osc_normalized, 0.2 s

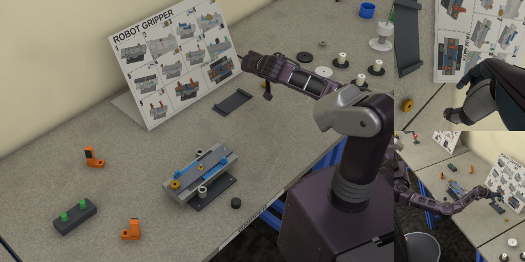R 725 -215 114, 49 -61 -62, 78 63 0, 23, tips 13 15 104, 13 64 105, 5 37 62, -8 34 55, -18 33 50. Base. Camera -331 447 1046, 66 -29 -70, -40 -92 0

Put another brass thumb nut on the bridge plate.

[0.056, -0.159, -0.092, 0.076, 0.057, 0.016, 0.43, 0.000, 0.000, 0.000, 0.000, 0.000, 0.000, 0.000, 0.000, 0.000, 0.000, 0.000, 0.000, 0.000, 0.000, 0.000, 0.000, 0.000, 0.000]
